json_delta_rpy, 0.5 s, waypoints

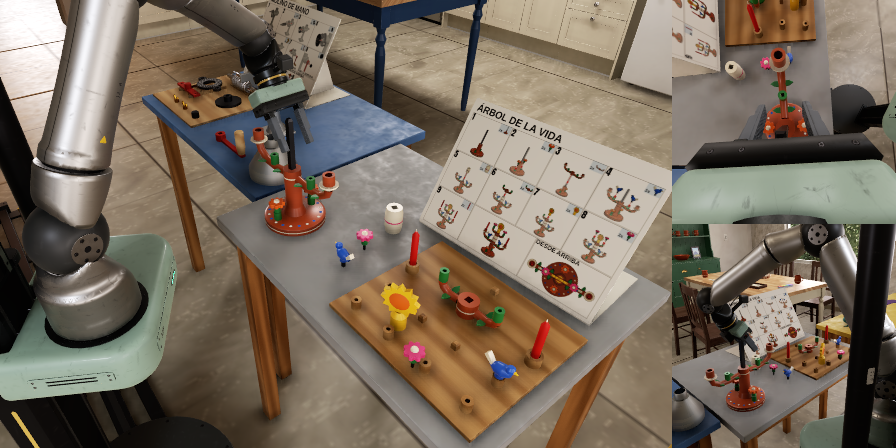R 403 303 1012, 30 -47 -83, -85 -53 0, 51. Base. Camera 372 -649 1514, 9 79 -60, 99 -12 -1

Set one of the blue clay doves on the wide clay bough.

{"arm": {"position": {"x": 45.2, "y": -94.5, "z": 22.0}, "rotation": {"roll": 15.2, "pitch": 9.2, "yaw": -0.7}, "grip": 0.44}, "base": {"forward": -0.1, "left": 0.1, "turn_left": 0.0}}
